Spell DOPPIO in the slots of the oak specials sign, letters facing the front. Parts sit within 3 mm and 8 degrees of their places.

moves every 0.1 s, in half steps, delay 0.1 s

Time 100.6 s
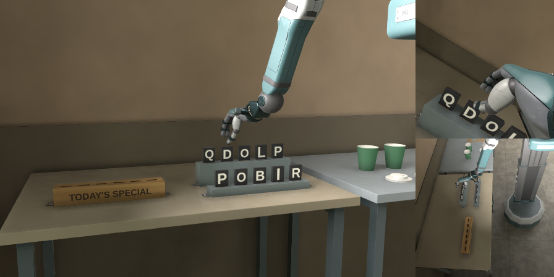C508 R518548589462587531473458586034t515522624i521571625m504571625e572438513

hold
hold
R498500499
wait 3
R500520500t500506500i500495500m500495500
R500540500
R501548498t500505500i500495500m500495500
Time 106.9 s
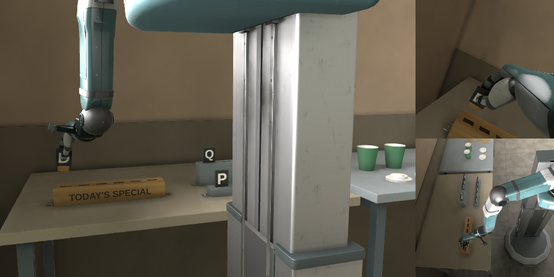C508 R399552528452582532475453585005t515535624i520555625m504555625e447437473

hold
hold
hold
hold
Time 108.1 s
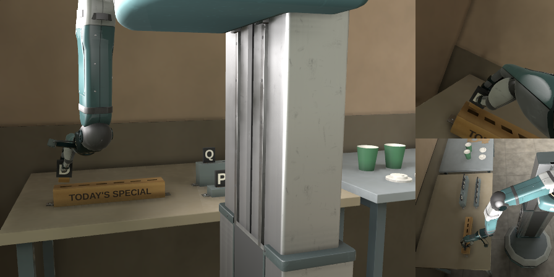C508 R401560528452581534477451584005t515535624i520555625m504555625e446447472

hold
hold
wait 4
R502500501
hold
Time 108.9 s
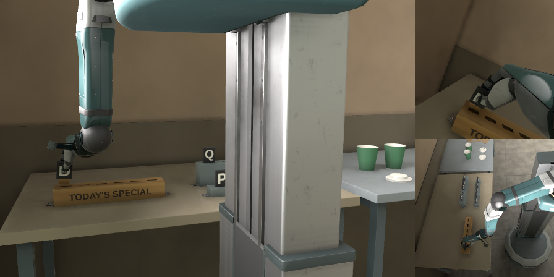C508 R401561528452581534477451584005t515535624i520555625m504555625e446447472

hold
hold
R500504500
R502508501
R507512499501500498500
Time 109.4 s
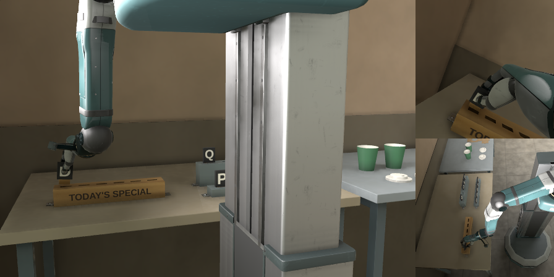C508 R401562528452581534477451584005t515535624i520555625m504555625e446448472

R511512496499500497500
R506508502490500493500
R496504509482502490500
R493500510484500491500
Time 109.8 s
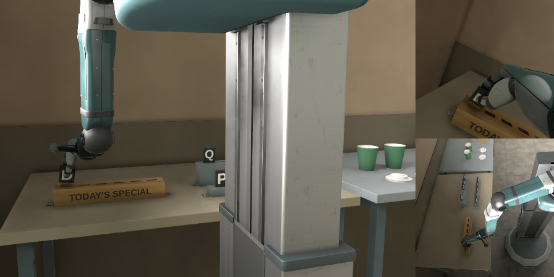C508 R402564529455584531476456586005t515535624i520555625m504555625e447448472

R496500505491500496500
R499500502496500498500
hold
hold
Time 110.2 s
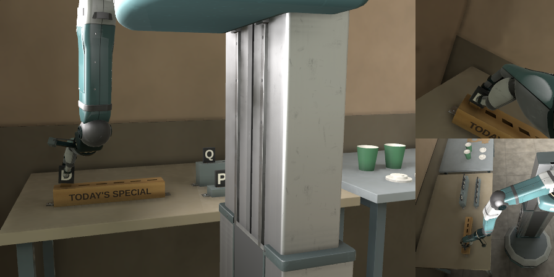C508 R401564529458587526475462589005t515535624i520555625m504555625e446445473

hold
R495502507486500492500
R490506513473502486500
R490508513473502486500
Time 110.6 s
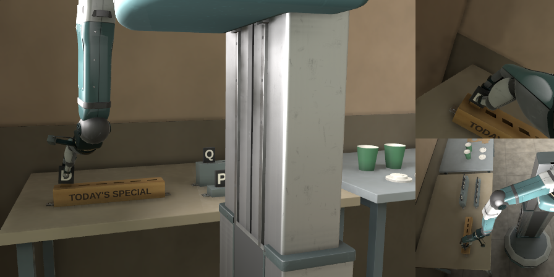C508 R401565530461590520474468591005t515535624i520555625m504555625e446444473

R491508511479500489500
R496506505488500493500t501515495m501495497
hold
hold
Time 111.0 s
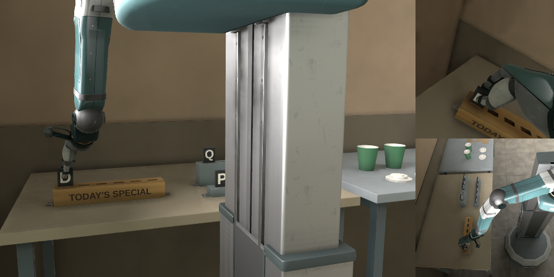C508 R400567531467594509473482595005t515535624i520555625m504555625e446441473

hold
R499500502t501508498i500495498m500497499
Rt499500500i500499500m499500500
Rt500498500i500502500m500502500
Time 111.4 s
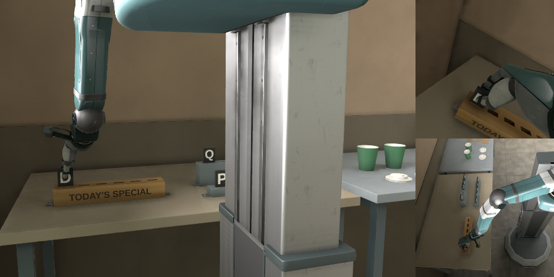C508 R400567532467594509473482595006t515534624i521555625m505555625e446442473

R500496500t500496500i500504500m500504500
R500484500t500491500i500513500m501512500
R501468498502500501500t501484500i500520500m500517500
R504448495508498501500t501489500i500515500m500515500
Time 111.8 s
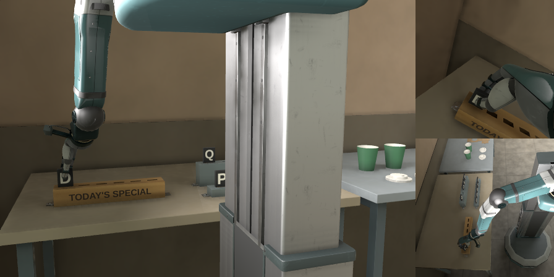C508 R400564532467594509473481595021t514527625i521564625m505563625e446440473

R513438490514496502500
R537452475521496502500
R559478458524498504500
R560500456523500503500
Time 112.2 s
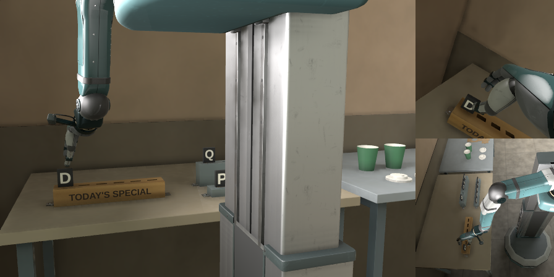C508 R405554528465592519472470591041t515518625i521575625m504575625e447430474

R550510465516500503500
R528510481508500501500
R509504493
hold
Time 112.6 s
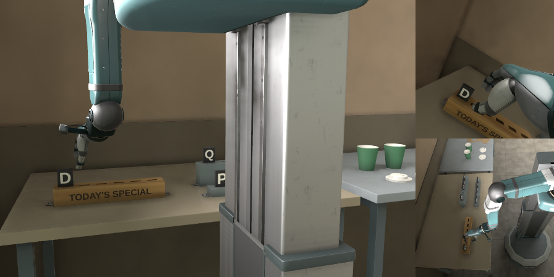C508 R413555523464589528472461588042t515518625i521575625m504575625e449432475

R500500500
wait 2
B498500500
B492500500
B483500500
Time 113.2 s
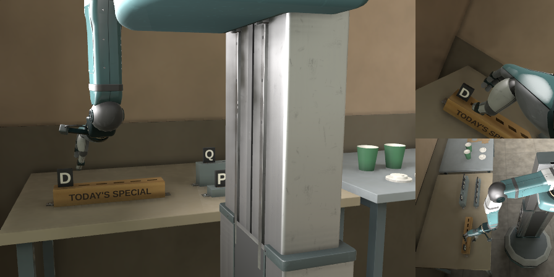C508 R414555523464589528472461588042t515518625i521575625m504575625e449432475

B474500500
B465500500
B457500500
B450500500
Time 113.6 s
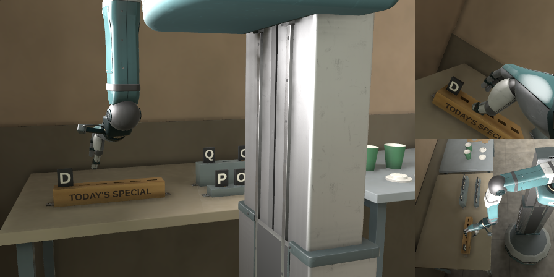C508 R425555526464589528472461588042t515518625i521575625m504575625e458432478

B444500500
B439500500
B434500499
B430500499
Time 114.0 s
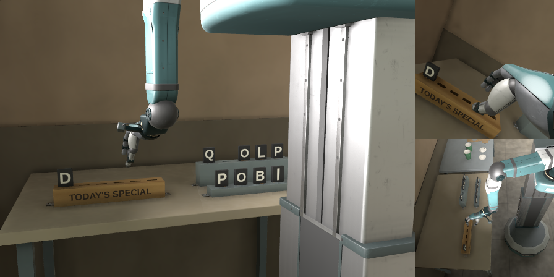C508 R448555534464589528472461588042t515518625i521575625m504575625e480432485

B428500500
B427500500
B428500500
B429500500
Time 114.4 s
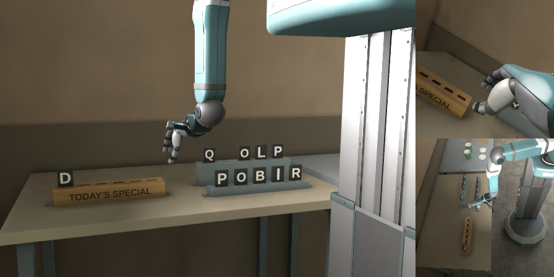C508 R477555543464589528472461588042t515518625i521575625m504575625e509432494

B432500500
B435500500
B440500499
B445500500
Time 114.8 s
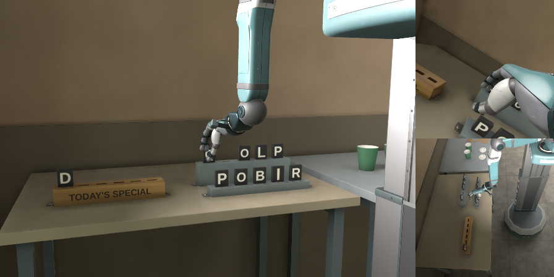C508 R504555551464589528472461588042t515518625i521575625m504575625e536432502

B453500500
B460500500
B468500500
B476500500
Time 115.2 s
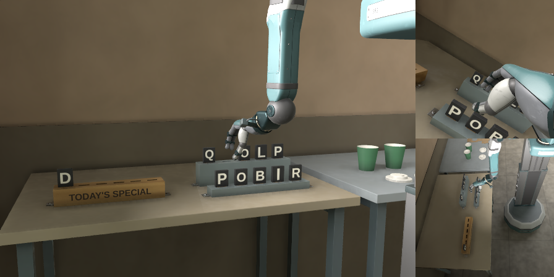C508 R523555557464589528472461588042t515518625i521575625m504575625e556432508

B486500500
hold
hold
hold
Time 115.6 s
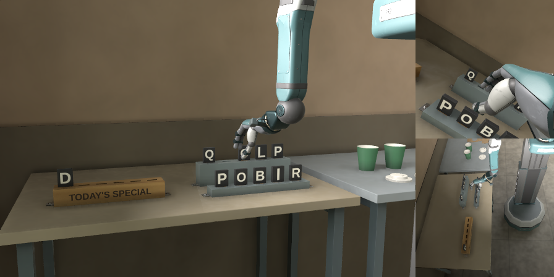C508 R527555558464589528472461588042t515518625i521575625m504575625e563432510

hold
hold
hold
hold
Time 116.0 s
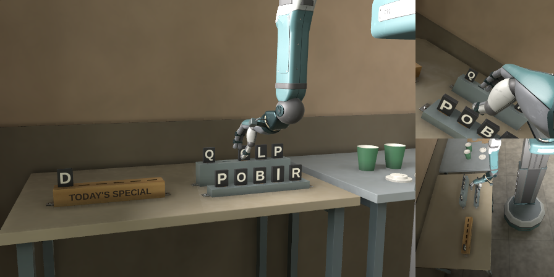C508 R527555558464589528472461588042t515518625i521575625m504575625e563432510

R500520500500500500500t500506500i500495500m500496500
R504542502
R504556500t500506500i500495500m500496500
R502556501t500505500i500495500m500496500
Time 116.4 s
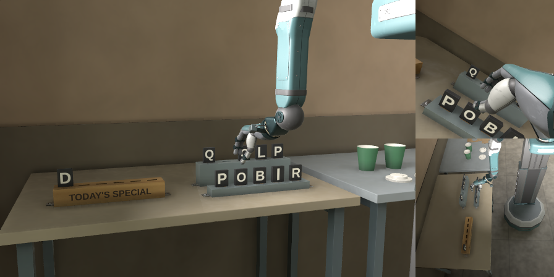C508 R527560558464589528473461588033t515523625i521571625m504572625e563437510

R502552501t500504500i500495500m500496500
R503544499503500499500t500504500i500495500m500496500
R503530499t500505500i500495500m500496500
R502520501500500500500t500505500i500495500m500496500
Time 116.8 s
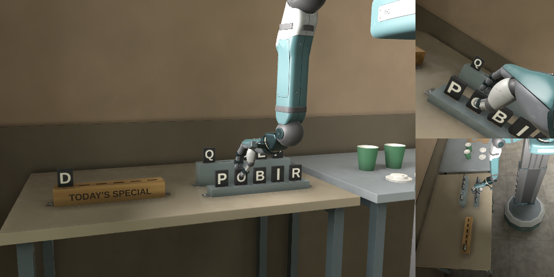C508 R528571558464589529472460587023t516528625i521565625m505567625e563448510

Rt500505500i501495500m500496500
R500504500t500505500i501495500m500496500
Rt499505500i500494500m500496500
Rt499500500i500496500m500495500
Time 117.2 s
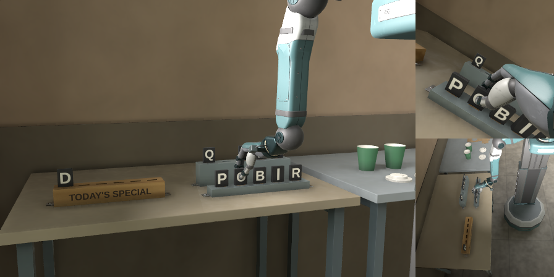C508 R528573559464589529472460588012t516534625i522559626m505562625e564450509

Ri500500499m500495500
Rm500495500
Rm500495500
Rm500495500
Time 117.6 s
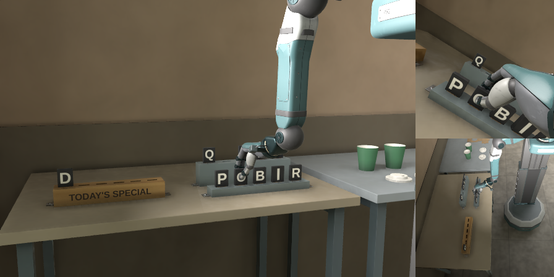C508 R528573558464589529472460588010t515532625i521559625m505557625e564450509

R500498500t500506498i499498499m500500499
R500488500t501513496i499494498m500499498
R500474500t502518494i499491497m500497497
R500450500m500495497
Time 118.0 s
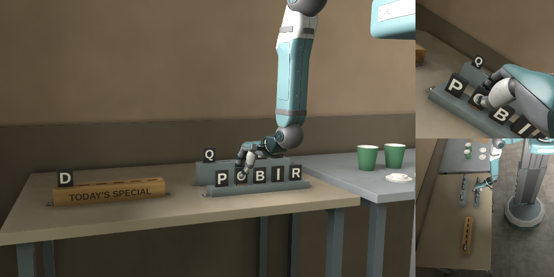C508 R528571558465589529472461588007t515535624i521558625m504556625e564449509

R500426500t501515495i500491497m500494497
R497406501504502506500t501513496
R489402504506502511500
R461424514505498513500m500495498
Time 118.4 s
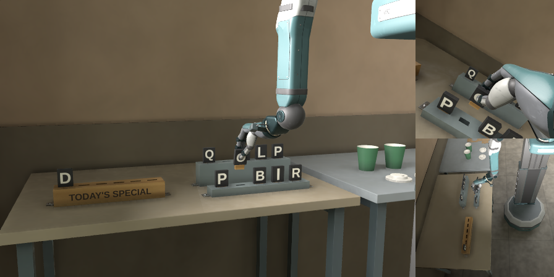C508 R528555559462587531474458587005t515536624i521557624m504556625e563436511

R435456524506496511500
R431482523504494511500
R449494517503496508500
R473498508
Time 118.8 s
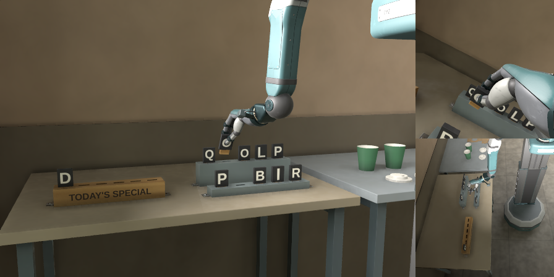C508 R516546563455583532475453585005t515536624i521557624m504556625e560430509

hold
R498500499
hold
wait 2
B502500500
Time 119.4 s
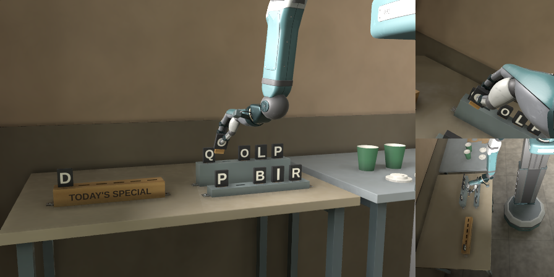C508 R513546564454582532475453585005t515536624i521557624m504556625e559431508

B509500500
B520500500
B531500500
B540500500
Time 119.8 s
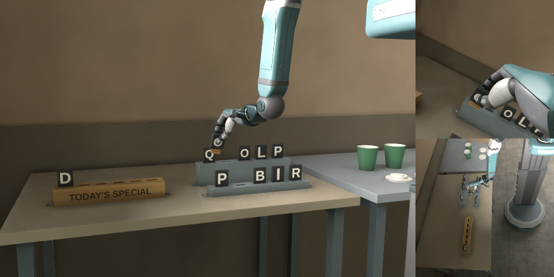C508 R509546562453582532475453585005t515536624i521557624m504556625e555431507

B548500500
B555500500
B562500501
B567500501
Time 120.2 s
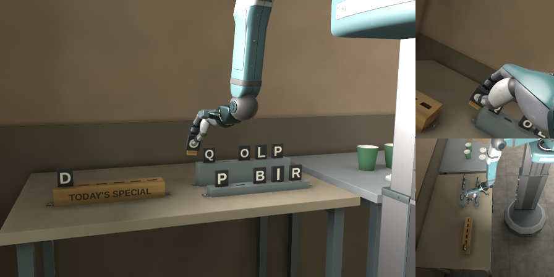C508 R488546556453582532475453585005t515536624i521557624m504556625e537431501

Rt500514495 B570500501
B570500500
B570500500
R502500501 B568500500
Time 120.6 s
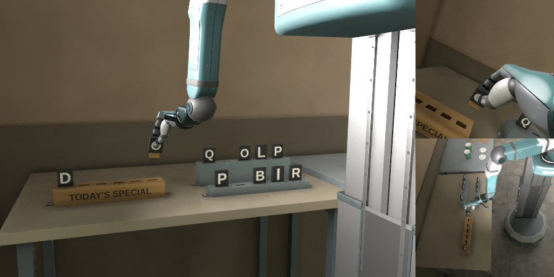C508 R460546547454582532475453585005t515536624i521557624m504556625e509431492

B565500500
B559500500
B552500500
B545500501
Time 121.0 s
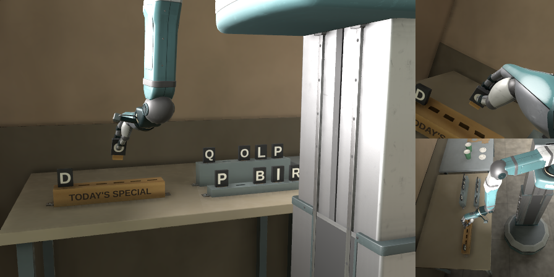C508 R435546539454582533475453585005t515536624i521557624m504556625e483431484

B536500501
B526500500
B515500500
hold
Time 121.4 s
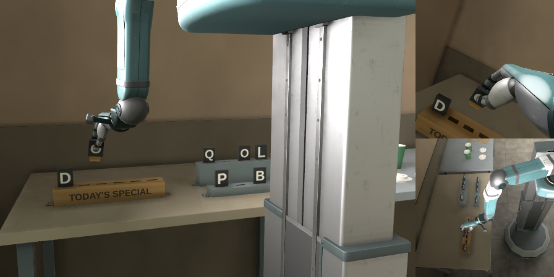C508 R421546535454582532475453584005t515536624i521557624m504556625e468431479

hold
R485504496498498499500 B500500500
R465514490496494498500
R459536489494494498500
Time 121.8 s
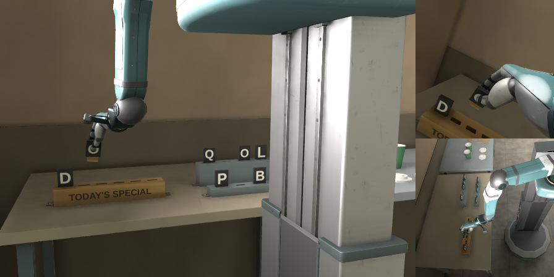C508 R419547534453583531474453585005t515536624i521557624m504556625e466431479

R467558490494496499500
R485560496496498500500
R494552498
R499532497
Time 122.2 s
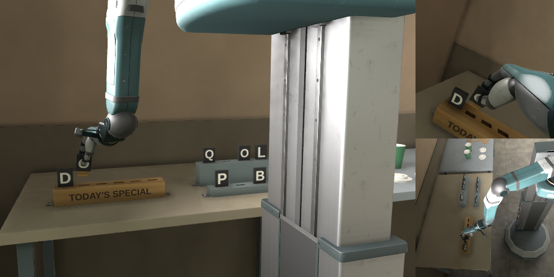C508 R413558533453584527471457585005t515536624i521557624m504556625e463441477

R501516498
hold
hold
hold
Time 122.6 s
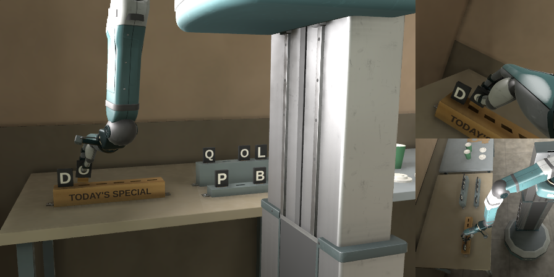C508 R413561532453584527471457585005t515536624i521557624m504556625e464445476

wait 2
R500504500
R500510500501500498500
R504512495
R509510495499500497500
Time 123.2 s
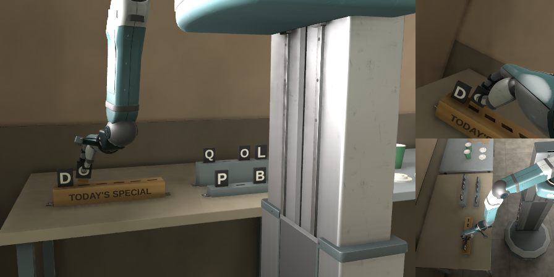C508 R413562532453584527471457585005t515536624i521557624m504556625e464446476

R504508502490500493500
R496506509481502488500
R493502510483502488500
R496500505492500494500
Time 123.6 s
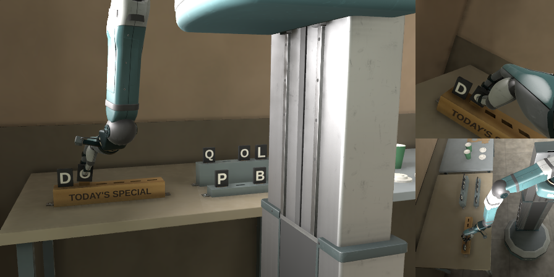C508 R414564533458588522469464588005t515536624i521556624m504556625e464445476

hold
hold
hold
R494504508487502494500
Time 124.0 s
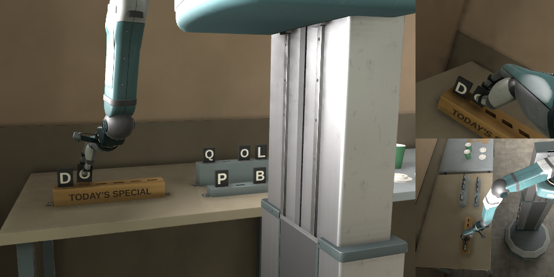C508 R413564533460590518469468589005t515536624i521556624m504556625e464444476

R490508513475504487500
R490508513474504485500
R492508509480502487500
hold
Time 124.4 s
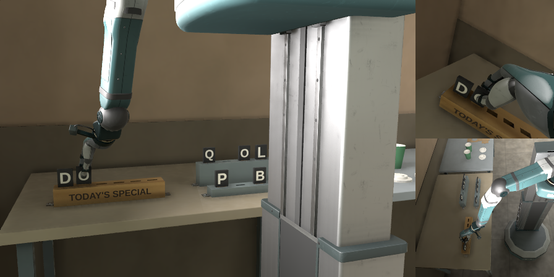C508 R412566535467594505469484594005t515536624i521556624m504556625e464442477

hold
hold
hold
R500502500t500507498i499496499m500497499
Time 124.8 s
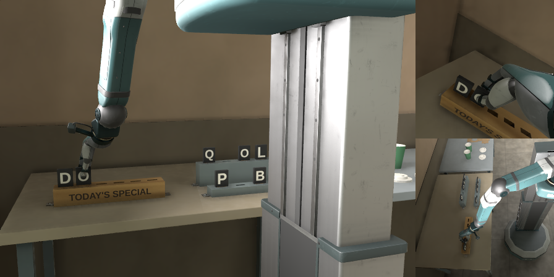C508 R412566535469595503469487594005t515536624i521556624m504556625e463442477

Rt500501500i500499500m500499500
R500500500t500498500i500502500m500502500
R500496500t500496500i501504500m500504500
R500484500t500490500i500512500m500513500
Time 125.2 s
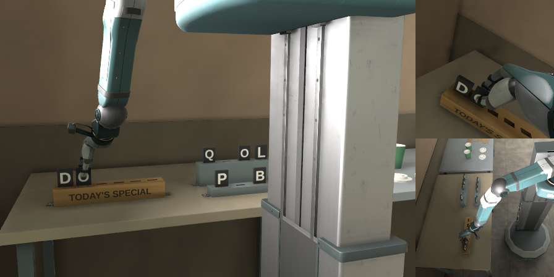C508 R412567535469595503469487594009t515534624i521558625m504557625e464442477

R500472500t500484500i500518501m500518500
R503452499506498502500t500487500i500513501m500514500
R511440496512496503500t500493500
R535446489517498505500
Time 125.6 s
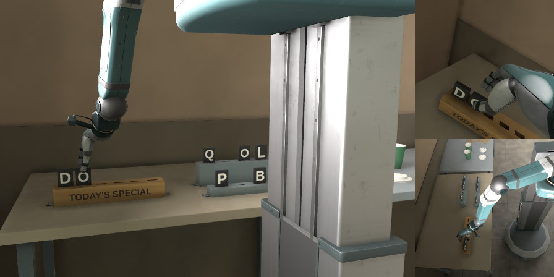C508 R412559535468595505468484593040t515519624i521574626m504574625e463437477

R563466479520502504500
R582490476522504505500
R585508475524504506500
R572514479520504504500
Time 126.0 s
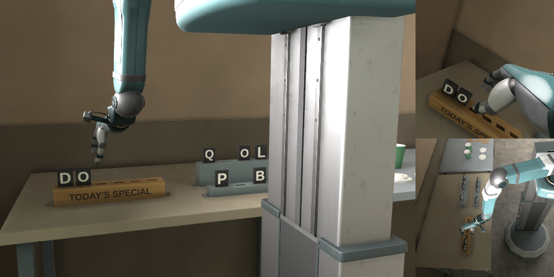C508 R425553532465592519470469590042t514518625i522575626m504575625e467428479

R555512484514504502500
R532506492508502501500
hold
hold
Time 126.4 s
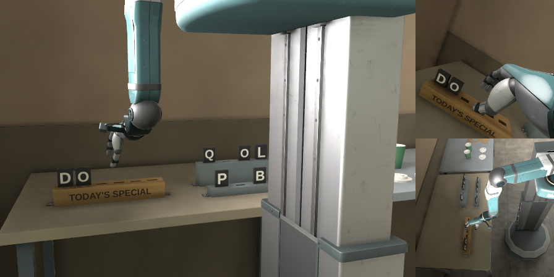C508 R435555529464589528472461588042t514518625i522575626m504575625e470432481

hold
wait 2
B494500500
B484500500
B472500500
